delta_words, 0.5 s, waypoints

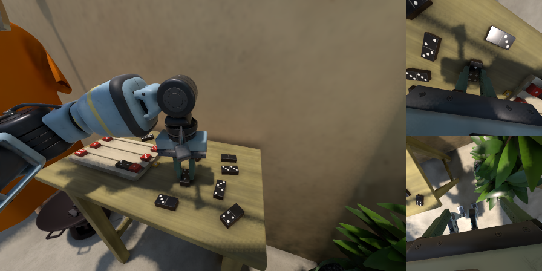R 290 122 65, 0 100 0, 92 0 -38, 110. L -47 272 267, 0 100 0, -100 0 8, 23. Base. Camera 296, 0 50 87, 100 0 0

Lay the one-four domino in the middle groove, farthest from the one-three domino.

R right 0 L left 31 up 35 away 13 cw 16 close 23
